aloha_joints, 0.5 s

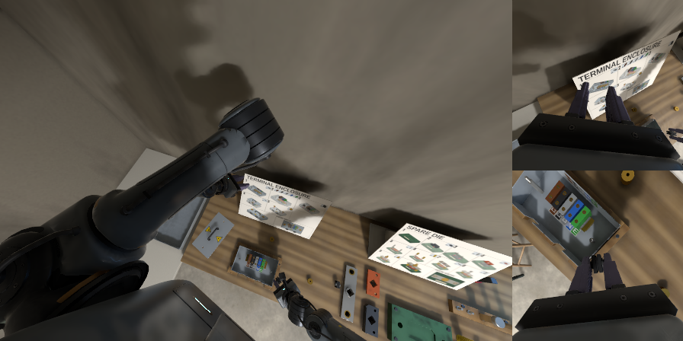R joints 37 41 -123 100 3 -33 -134, 166 -126 70, 12 34 -93, 93 -36 -1, 24. L joints 97 -19 147 129 73 -58 -50, 396 231 337, 61 -25 -75, -36 -93 1, 32. Torso joints 756. Base. Camera 210 35 1017, 35 24 -90, 57 -82 0
[1.702, -0.325, 2.560, 2.249, 1.281, -1.007, -0.864, 0.34, 0.645, 0.717, -2.151, 1.751, 0.060, -0.579, -2.344, 0.25, 0.756, 0.000, 0.000, 0.000]

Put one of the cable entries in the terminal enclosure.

[1.700, -0.324, 2.560, 2.247, 1.281, -1.008, -0.864, 0.34, 0.671, 0.422, -2.202, 1.690, -0.116, -0.512, -2.561, 0.00, 0.757, 0.000, 0.000, 0.000]
